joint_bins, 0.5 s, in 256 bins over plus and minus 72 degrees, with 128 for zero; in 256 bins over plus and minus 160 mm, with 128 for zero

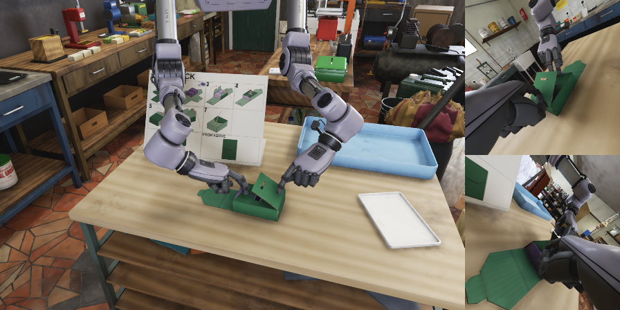R joints 22 4 67 55 -81 -97, 524 -154 894, 18 22 -96, 4 97 23, 17, tips 33 78 95, 27 111 121, 5 111 123, -11 37 59, -27 36 55. L joints 25 -9 65 35 -73 -67, 551 56 909, 0 -16 -99, -41 90 -15, 0, tips 33 -79 95, 27 -111 121, 5 -40 64, -11 -38 59, -27 -36 55. Torso joints 631. Base. Camera 1217 -286 1467, -83 19 -53, 23 97 -1

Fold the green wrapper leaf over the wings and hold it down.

128 130 135 129 124 133 36 128 128 128 128 128 128 128 127 131 128 128 128 128 128 128 132 127 115 129 136 124 0 128 128 128 128 129 128 128 128 128 128 128 128 128 128 128 128 128 128 128
